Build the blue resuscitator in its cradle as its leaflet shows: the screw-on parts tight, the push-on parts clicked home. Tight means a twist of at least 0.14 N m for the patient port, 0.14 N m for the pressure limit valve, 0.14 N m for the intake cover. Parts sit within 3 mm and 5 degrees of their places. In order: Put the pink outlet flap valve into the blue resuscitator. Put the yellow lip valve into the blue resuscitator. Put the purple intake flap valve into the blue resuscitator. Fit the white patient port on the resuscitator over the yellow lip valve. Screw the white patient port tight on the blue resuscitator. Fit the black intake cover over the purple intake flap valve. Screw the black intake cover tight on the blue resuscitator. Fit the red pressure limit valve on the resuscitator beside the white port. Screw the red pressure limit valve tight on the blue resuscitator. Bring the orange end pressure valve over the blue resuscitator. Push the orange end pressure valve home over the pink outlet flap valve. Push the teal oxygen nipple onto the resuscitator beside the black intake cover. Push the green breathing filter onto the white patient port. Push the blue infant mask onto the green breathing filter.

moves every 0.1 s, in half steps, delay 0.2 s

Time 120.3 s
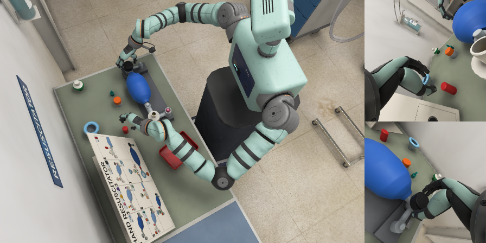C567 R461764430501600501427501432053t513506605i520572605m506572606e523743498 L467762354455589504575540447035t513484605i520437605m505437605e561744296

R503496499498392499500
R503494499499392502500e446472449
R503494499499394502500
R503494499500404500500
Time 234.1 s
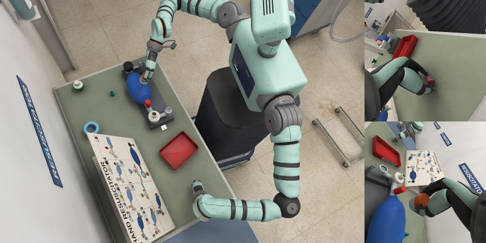C567 R484738400466591478491474404029t513518604i520559605m506559605e515727499 L541783288502599489522488403018t513481604i513438605m505463562e615734272

L501474503i500503500
L501472503
L502472501
L502478501
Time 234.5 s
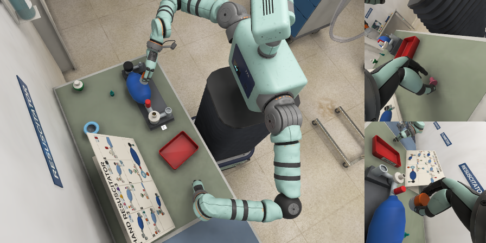C567 R484738400466591478491474404029t514518604i520559605m506559605e515727499 L541779288502599488522488403018t513481604i513438606m505463562e615731271

L502486501e497502501
hold
L501496503
L501496503
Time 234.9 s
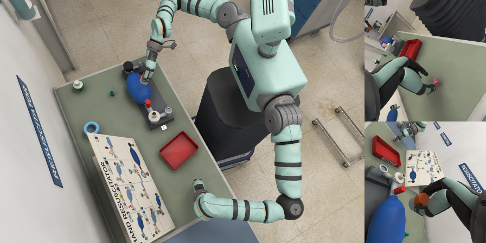C567 R484738400466591478491474404028t515518604i520559605m506559605e515727499 L541775288502599488522488403017t513481604i513439606m505463562e615729270

hold
Rt500517496
hold
hold
hold
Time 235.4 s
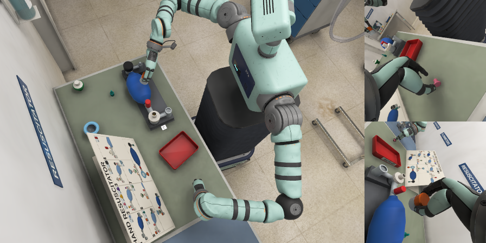C567 R484738400466591478491474404029t514518604i520559605m506559605e515727499 L541775288502599488522488403017t513481604i513439606m505463562e615729270

hold
L501498503
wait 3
L501498504491486501500t500498500i500504499
L500500506482470502500t501494499i501508498m500500499
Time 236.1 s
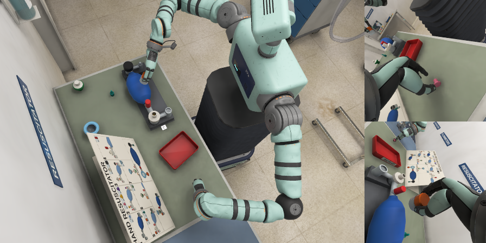C567 R484738400466591478491474404029t514518604i520559605m506559605e515727499 L541775288502599488522488403017t513481604i513439606m505463562e615729270

L501500509478460503500t500499500i500503500m500500501
L501500509475456506500t500496499i500505499m500500499
L500500506472454507500t499501501i499498501m500500501
L500500506473454510500e512502502
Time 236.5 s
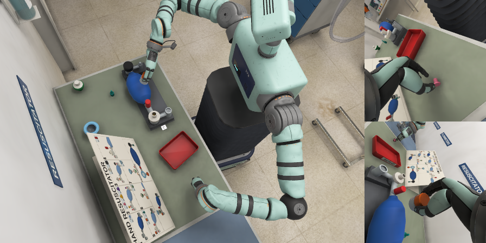C567 R484738400466591478491474404029t514518604i520559605m506559605e515727499 L541776289505597476544476413011t513478604i513444605m505463562e618728270

L499500508474456514500
L501502509473456516500t500501500
L502500507472456518500
L502500507472456518500
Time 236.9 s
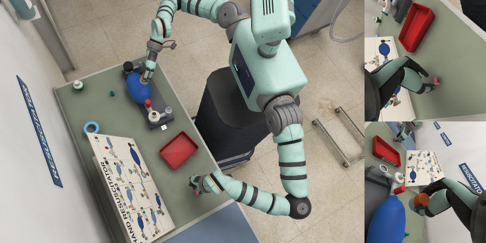C567 R484738400466591478491474404029t514518604i520559605m506559605e515727499 L541776290510590457575465444013t512479605i513443606m505463562e621728271

L500502506472458520500e488548517
L500502506472458524500
L500500506472460526500
L500500506472462526500
